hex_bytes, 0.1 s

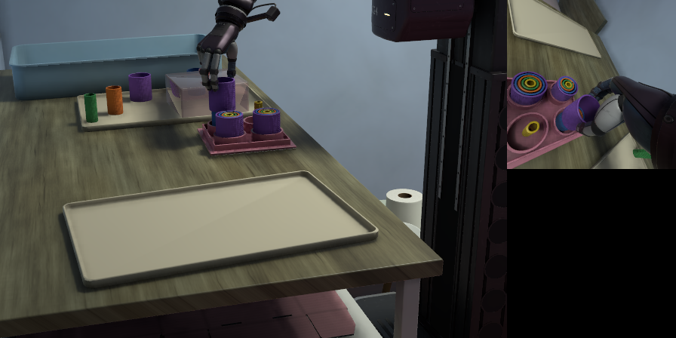R -70 360 1492, -2 100 -2, -54 -3 -84, 47, tips 12 10 105, 20 70 105, 5 69 105, -8 36 47, -18 35 43. Base. Camera 475, -1 34 94, 100 2 0

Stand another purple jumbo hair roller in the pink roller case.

80080581C80080080099F800800800800800800800800800800800800800800800800800800
